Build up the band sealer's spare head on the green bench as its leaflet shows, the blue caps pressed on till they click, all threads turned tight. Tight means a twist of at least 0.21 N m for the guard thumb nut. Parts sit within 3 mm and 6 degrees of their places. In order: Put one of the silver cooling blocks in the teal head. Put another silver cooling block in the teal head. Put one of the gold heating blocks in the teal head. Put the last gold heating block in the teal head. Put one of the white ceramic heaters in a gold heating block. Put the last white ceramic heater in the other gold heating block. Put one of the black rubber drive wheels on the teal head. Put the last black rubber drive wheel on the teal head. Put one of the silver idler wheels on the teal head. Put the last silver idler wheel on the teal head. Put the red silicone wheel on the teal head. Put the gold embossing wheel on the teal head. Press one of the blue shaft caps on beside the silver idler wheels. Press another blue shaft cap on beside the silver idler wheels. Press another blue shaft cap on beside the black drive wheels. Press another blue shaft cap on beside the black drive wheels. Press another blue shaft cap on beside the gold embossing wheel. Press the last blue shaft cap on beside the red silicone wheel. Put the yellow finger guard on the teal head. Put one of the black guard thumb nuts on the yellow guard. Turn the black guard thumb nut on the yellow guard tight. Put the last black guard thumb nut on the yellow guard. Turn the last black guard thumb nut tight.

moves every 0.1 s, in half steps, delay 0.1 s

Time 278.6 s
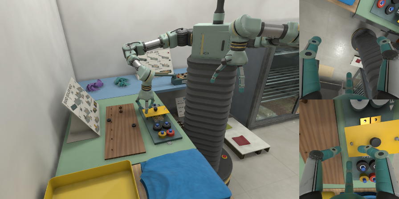C527 R483640487491599512595512470048t500469646i529517646m473516646e464559542 L590578436500600500409500540142t500582647i571459647m429459647e659529427

R418580459487388483500
R455572477491410486500
R479554489493438490500
R496534498496466494500
R500520500498484498500
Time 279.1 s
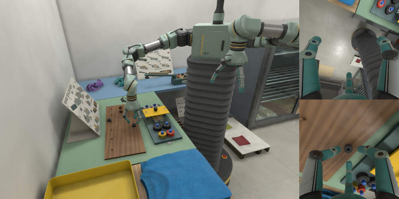C527 R467655477499600501593500537048t500468646i528516646m472516647e466564540 L590578436500600500409500540142t500582647i571459647m429459647e659529427

R502510502
R502506502
hold
hold
hold
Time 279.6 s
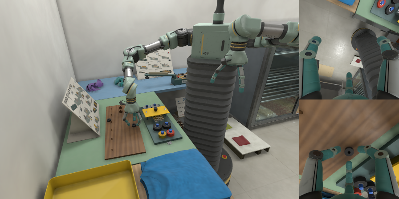C527 R466658477500600500590500543048t500468646i528516646m472516647e466565540 L590578436500600500409500540142t500582647i571459647m429459647e659529427

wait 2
R504506500t500501500m501499500
R504514500t500505500i496498500m504498500
R506520500
R504518500t500505500m504498500
R504512500t500505500i496498500m504498500
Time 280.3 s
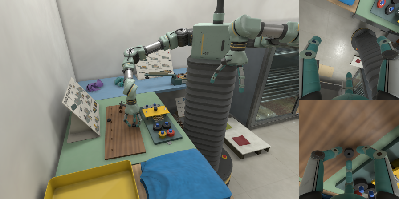C527 R467661477500600500590500543041t500473646i525515646m475514647e467567539 L590578436500600500409500540142t500582647i571459647m429459647e659529427

Rt500505500i496498500m504498500
Rt500505500m504498500
Rt500505500i496498500m504498500
R502496502t500505500i496498500m504497500
Rt500505500i497498500m504497500
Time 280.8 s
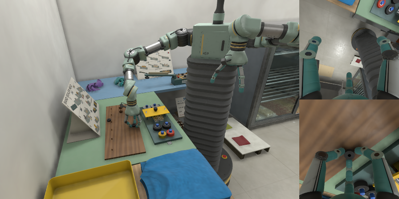C527 R467662477500600500590500543028t500480646i521512646m481511647e467568539 L590578436500600500409500540142t500582647i571459647m429459647e659529427

Rt500505500i496498500m504497500
Rt500499500i501500500m502499500
Rt500503498i495497498m505497497
Rt500508496i490494495m510494494
Rt500512495i486492493m514492493
Rm512493494
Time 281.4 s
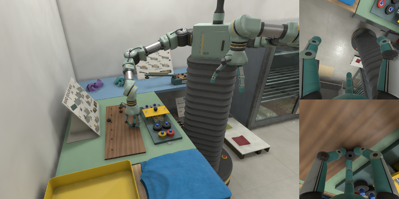C527 R467662477500600500590500543022t500483646i519511646m484509646e467568539 L590578436500600500409500540142t500582647i571459647m429459647e659529427

hold
Rt500509496
Rm512494494
Ri487492493
hold
R504496500
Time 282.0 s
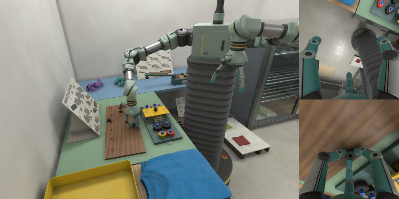C527 R467662477500600500590500543021t500484646i518511646m484509646e467568539 L590578436500600500409500540142t500582647i571459647m429459647e659529427

hold
hold
R506482504
R508470506500498500500
R511462509500494500500
R515462513500486500500
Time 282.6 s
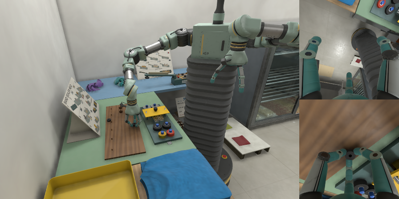C527 R467660477500600500590500544021t500484646i518511646m484509646e467567539 L590578436500600500409500540142t500582647i571459647m429459647e659529427

R519466517500470500500e492476506
R521468517500452500500e492472508
R521470517500430500500
R521470519500410500500
R521472519500392500500
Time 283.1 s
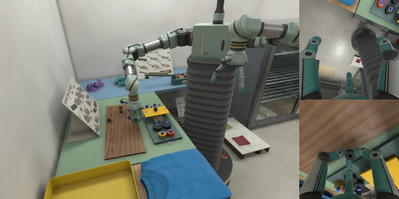C527 R470654480500600500578500563021t500484646i518511646m484509646e465562542 L590578436500600500409500540142t500582647i571459647m429459647e659529427

R523472519500380500500
R523472519500376500500
R523472519500372500500
R525474521500372500500
R525474521500372500500e496470500
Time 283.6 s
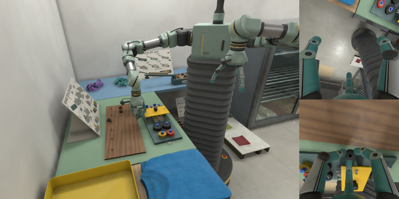C527 R474649483500600500510500600021t500484646i518511646m484509646e464556545 L590578436500600500409500540142t500582647i571459647m429459647e659529427

R525474521500372500500
R523474521500372500500
R525476521502372500500
R525476521502372500500
R525478521500370500500
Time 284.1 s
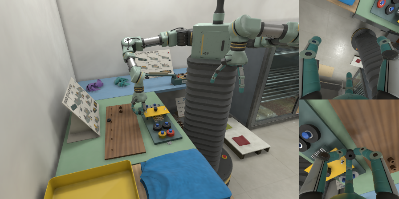C527 R478645487500600500429500571021t500484646i518511646m484509646e463550547 L590578436500600500409500540142t500582647i571459647m429459647e659529427

R525478521500370500500
R523480521500370500500
R523482519500372500500
R523484519500372500500
R521488517500372500500e500494504
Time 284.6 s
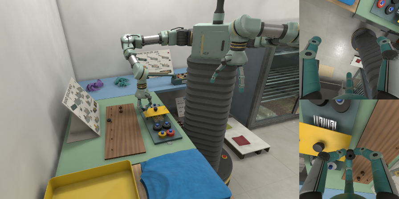C527 R483641491500600499401500490021t500484646i518511646m484509646e462546548 L590578436500600500409500540142t500582647i571459647m429459647e659529427

R519490517502378500500e498502508
R519494515502388500500e500504500
R515498511500406500500e500496496
R511502509500426500500e502498492
R508504506500448500500e501500490
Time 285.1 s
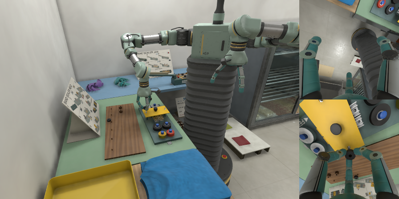C527 R486640494500600500438500421021t500484646i518511646m484509646e462545550 L590578436500600500409500540142t500582647i571459647m429459647e659529427

R506506504500468500500e501500488
R504508502
R502508502
R502506502
R504506502
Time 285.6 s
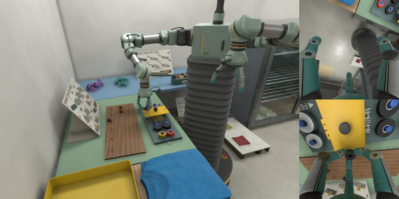C527 R487642494500600500459500409021t500484646i518511646m484509646e462545549 L590578436500600500409500540142t500582647i571459647m429459647e659529427

hold
hold
hold
R502496502
Rt501510495i487491493m512495494
hold
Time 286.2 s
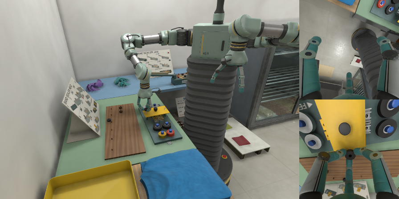C527 R487643494500600500459500409021t500484646i518511646m484509646e462545548 L590578436500600500409500540142t500582647i571459647m429459647e659529427

hold
R502500502
R500502502t501506497i491495496m506497497
R500506502t501506497
R502506502t501506497i490494495m506496497
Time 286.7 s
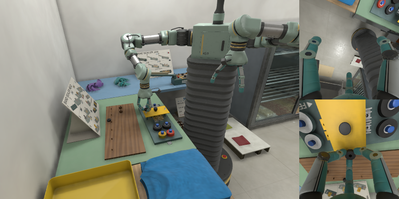C527 R487643495500600500459500409021t500484646i519511646m484510646e462545549 L590578436500600500409500540142t500582647i571459647m429459647e659529427

R502508502t501506497
R502508502
R502510502
R502510502
R502508502
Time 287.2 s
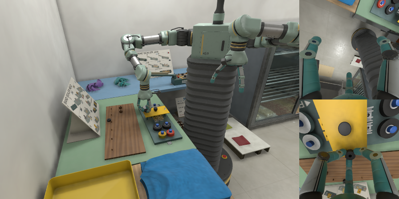C527 R487645495500600499459500409021t500484646i518511646m484509646e462546548 L590578436500600500409500540142t500582647i571459647m429459647e659529427

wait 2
Rt501508497i489493495m509496497
Rt501509496i487492494m510495496
Rt501510496i486492494m512494495
Rt501509495i486491493
Rt501509495
R502498502500506500500t501511495i484490492m514493493
R504498502500544500500t501514493i480487489m518490490
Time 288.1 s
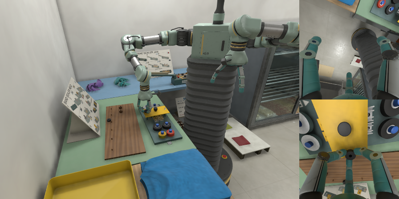C527 R487646495500600499459500409020t500484645i518511646m485509646e462547548 L590578436500600500409500540142t500582647i571459647m429459647e659529427

R506498502500590500500t501515493i479487488m519490489
R506498500500624500500t501513494i481489490m515491491
R506498500500642500500t501510495i484492492m512493494
R506498498500648500500t501512494i482490491m514492492
R504498498500650500500t501514493i480489489m516491491
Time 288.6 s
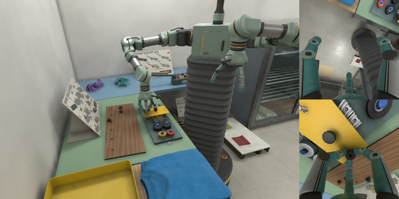C527 R487646495500600500417500445020t500484646i519510646m485509646e462550549 L590578436500600500409500540142t500582647i571459647m429459647e659529427

R504498498500650500500t501515492i478488488m518490489
R502498496500650500500t501515492e502520502
R502498496500650500500t501515492
R500498496500650500500t501515492
R500498498500650500500t501515492
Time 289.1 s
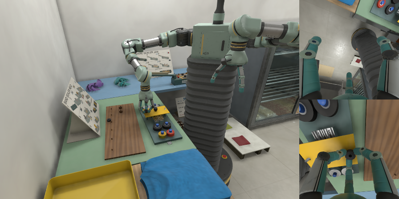C527 R487647494500600500414500552020t500484646i518510646m485509646e462555551 L590578436500600500409500540142t500582647i571459647m429459647e659529427

R498498498500650500500t501515492
R498498498500650500500t501515492
R496498500500652500500t501515492
R496498500500652500500t501515492
R496498502500652500500t501515492e504520504
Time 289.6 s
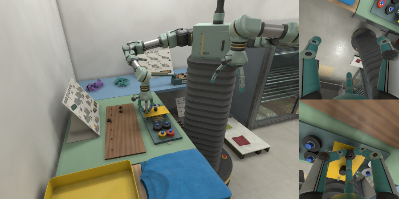C527 R487647493500600500490500599020t500484646i518510646m485509646e463559554 L590578436500600500409500540142t500582647i571459647m429459647e659529427

R496498502500650500500t501515492
R498498504500650500500t501515492
R498498504500650500500t501515492
R498498506500650500500t501515492i479488487
R500498506500650500500t501515492
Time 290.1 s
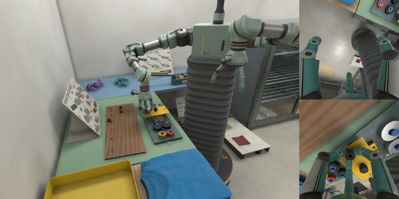C527 R486647493500600499586500551020t500485646i518511646m485509646e464563556 L590578436500600500409500540142t500582647i571459647m429459647e659529427

R500498506500650500500t501515492e504518504
R502498506500650500500t501515492i479488488
R502498506500650500500t501515492
R504498506500650500500t501515492i480488488
R504498506500644498500t501515492
